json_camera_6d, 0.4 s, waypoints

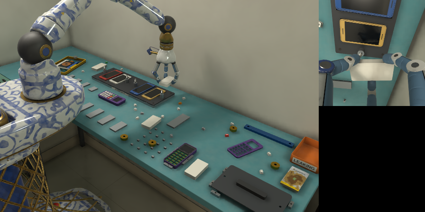R 29 -124 1414, -1 86 51, 89 -22 40, 54, tips 0 -33 146, 28 15 146, -34 19 147. Base. Camera 1516, 2 -86 -51
{"arm": {"position": [0.029, -0.124, 1.414], "rotation": [-0.452, -0.456, 0.767, 0.892, -0.218, 0.396], "gripper": 0.054, "thumb": [0.000, -0.033, 0.146], "index": [0.028, 0.015, 0.146], "middle": [-0.034, 0.019, 0.147]}, "base": [0.000, 0.000, 0.000]}

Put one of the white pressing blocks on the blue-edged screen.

{"arm": {"position": [-0.060, -0.145, 1.457], "rotation": [-0.362, -0.476, 0.802, 0.932, -0.166, 0.322], "gripper": 0.039, "thumb": [0.000, -0.029, 0.144], "index": [0.023, 0.014, 0.145], "middle": [-0.025, 0.014, 0.145]}, "base": [0.000, 0.000, 0.000]}
